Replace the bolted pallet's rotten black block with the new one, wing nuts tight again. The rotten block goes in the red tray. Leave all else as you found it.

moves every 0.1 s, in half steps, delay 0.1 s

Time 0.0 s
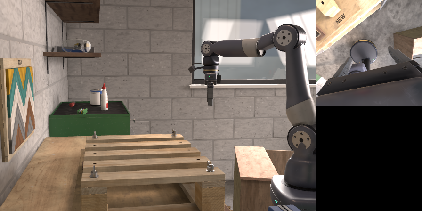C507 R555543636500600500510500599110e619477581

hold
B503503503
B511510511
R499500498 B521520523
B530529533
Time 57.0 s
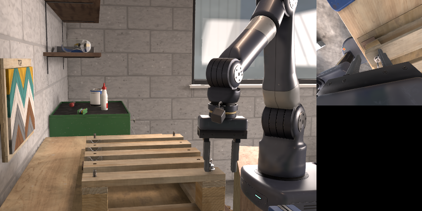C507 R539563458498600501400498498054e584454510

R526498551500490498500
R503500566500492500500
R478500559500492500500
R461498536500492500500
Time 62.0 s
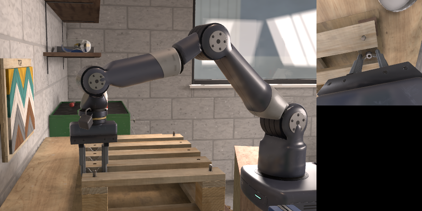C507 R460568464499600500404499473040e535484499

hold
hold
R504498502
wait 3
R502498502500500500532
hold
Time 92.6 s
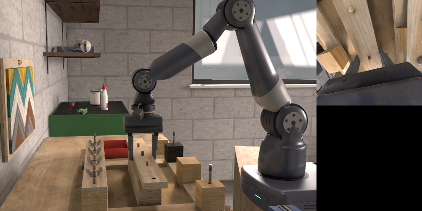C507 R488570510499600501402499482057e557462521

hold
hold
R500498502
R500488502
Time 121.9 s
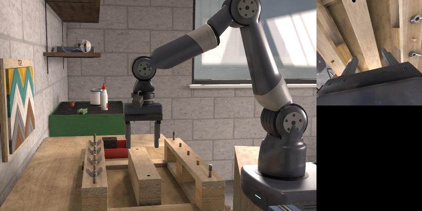C507 R488561510499600501402499482072e561460522

R500566502
R500582500
R500578500
R500576500
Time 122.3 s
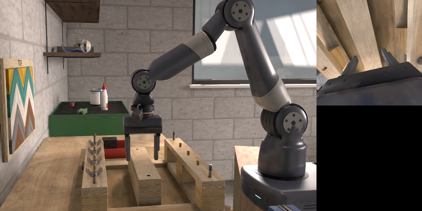C507 R488573510499600501402499482072e555463521

R500574502
R500556502
R500534502
R500514500
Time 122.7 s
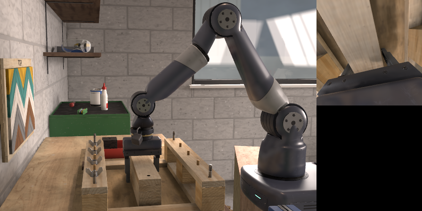C507 R487589510499600501402499482072e545469519

R502504500
hold
hold
hold
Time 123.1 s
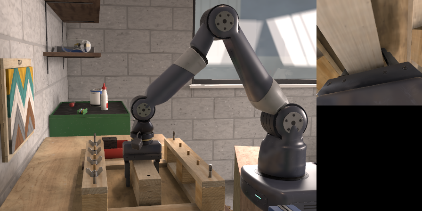C507 R488590509499600501402499482072e545470519

hold
hold
R502498502
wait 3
R500498500498502500472
hold
R502498502500500500500
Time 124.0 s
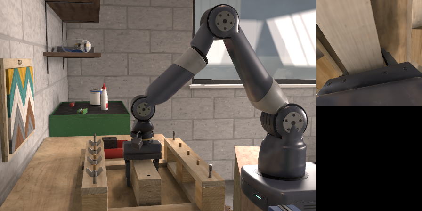C507 R488590509499600500401499483064e545469519

hold
hold
R500492502
R500458502
R500420502
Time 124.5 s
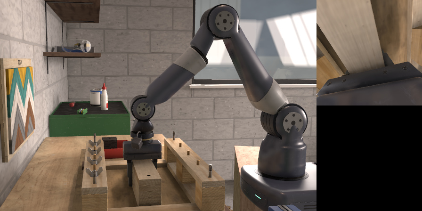C507 R488590510499600500401499483058e545469519

R502396500
R502394500
R502398500
R502408502
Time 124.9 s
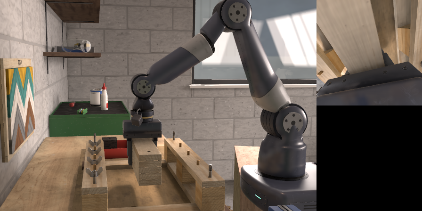C507 R488571509499600500402499483058e556462521

R502440502
hold
hold
R500496500
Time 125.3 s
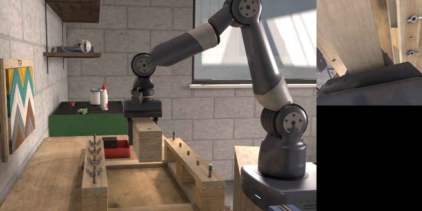C507 R488559510499600500402499483058e562459522

hold
R502494502500502500500
R502494502500516500500
R502494502500530500500
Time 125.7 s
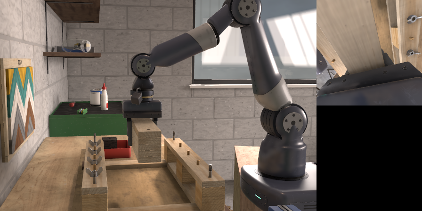C507 R488559510499600500401499485058e561460522

R502494500500536500500
R502494500500536500500
R502494502500536500500
R502492502500536500500
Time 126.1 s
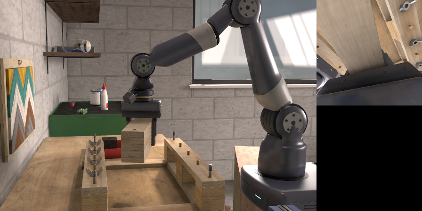C507 R488559509499600500401499512058e561460522

R502492502498536500500
R502494500498536502500
R504494502500536502500
R504494502500536500500
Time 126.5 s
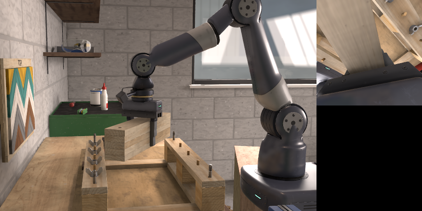C507 R488559510499600500408499540058e562459522

R502494500500536500500
R502494500500534500500
R504494502500536500500
R504496502500536500500
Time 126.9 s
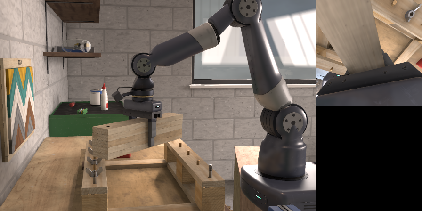C507 R488559509499600500423499563058e562459522

R502496502500536500500
R502496500500536500500
R502494500500536500500
R502496502500536500500
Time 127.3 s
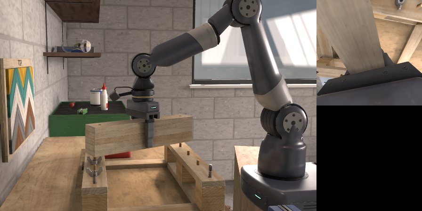C507 R488559509499600501447499585058e562459522

R502496502498536502500
R502496502498536502500
R502494502500536500500
R502496500500534500500
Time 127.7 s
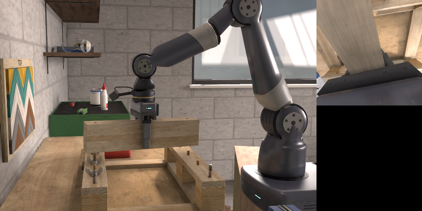C507 R488560510499600500473500596058e562459522

R500506500500520500500
R502512502500506500500
R502508502
hold
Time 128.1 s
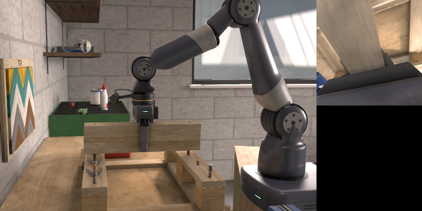C507 R488562510499600500482500598058e561460522

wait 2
R502496502500502500500
R504500502
R504508502
R502514500
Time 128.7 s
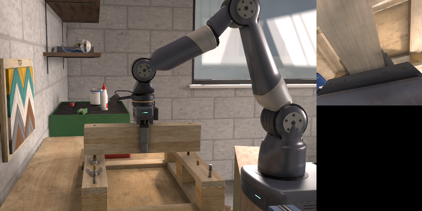C507 R488563510499600500483499599058e560460522

R502516500
R502514502
hold
R502498502
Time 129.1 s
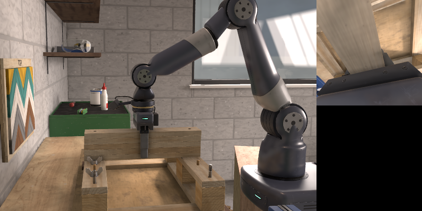C507 R488567510499600500483500598058e558461521

hold
hold
R502502500500500500511
hold
hold
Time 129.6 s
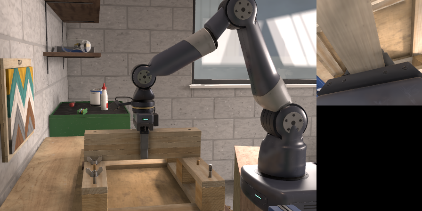C507 R488567510499600500483500599064e558461521

hold
R502486502
R502464502
R500446502
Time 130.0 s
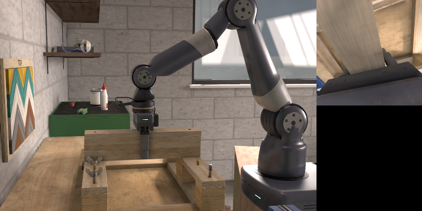C507 R488567510499600500483500598069e558461521

R500442502
R502456502
R502478500
hold
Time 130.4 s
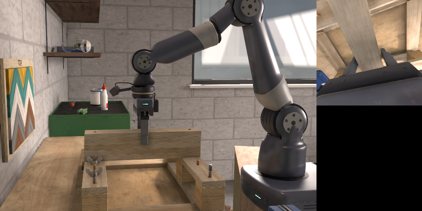C507 R489556510499600500483500598069e563459522

hold
hold
hold
R502500502500500500476
hold
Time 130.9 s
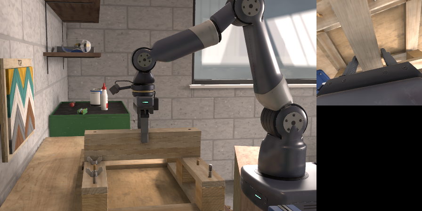C507 R488555509499600500483500598069e564459522

R500498502
hold
hold
hold
R502490500
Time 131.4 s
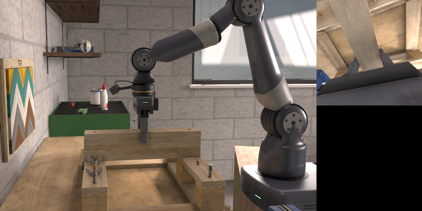C507 R488555510499600500483500598058e563459522

R500482506
R496482536
R489488569
R486492587
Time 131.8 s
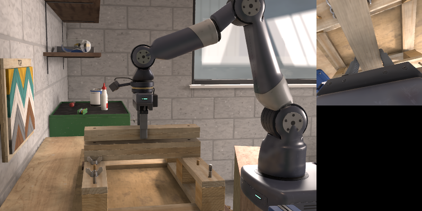C507 R487553517499600500483500598058e564458525

R486498587
R487506581
R489516569
R494528540
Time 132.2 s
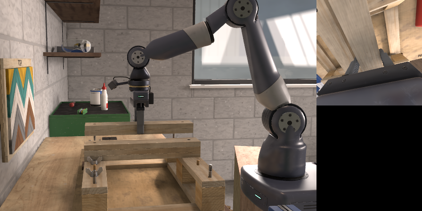C507 R484554532499600500483500598058e562459529

R499538514
R502534500
R502522500
R502510500
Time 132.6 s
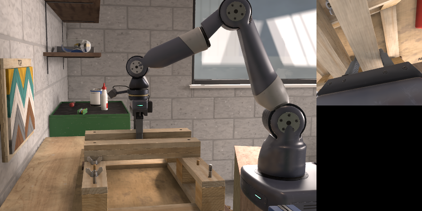C507 R483561536499600500483500598058e558461531

hold
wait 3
R502498502
R504502502
R504510500
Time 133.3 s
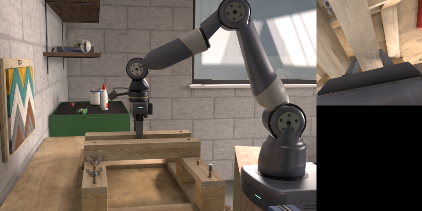C507 R483562536499600500483500598058e557462531

R502518500
R500518500
R500518502500498502500
hold
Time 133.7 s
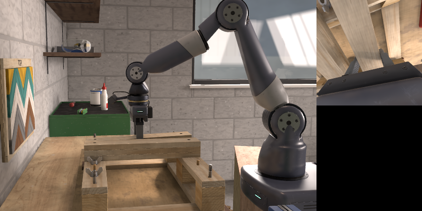C507 R484566536500600501483500598058e555462531

R504502500
hold
hold
R502502502502500498511
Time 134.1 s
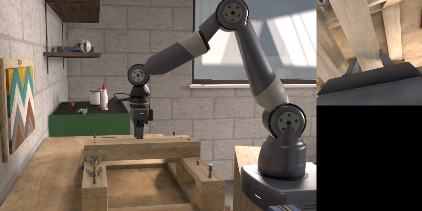C507 R484567536498600500482499598058e556462531

hold
R502500500
R502498500
R502496500
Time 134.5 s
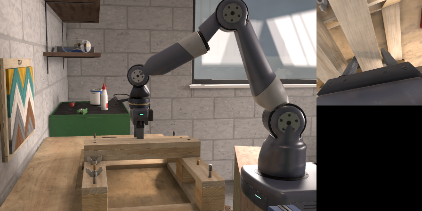C507 R484568536498600501482499598069e555462531

R502482502
R502470502
R502476502
hold
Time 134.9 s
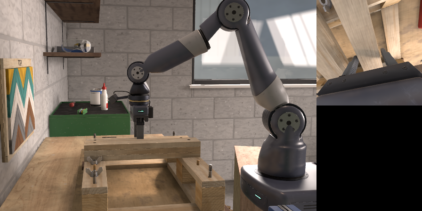C507 R484564536499600501482499598069e557462531

R500498500
hold
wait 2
R500500500498500500476
hold
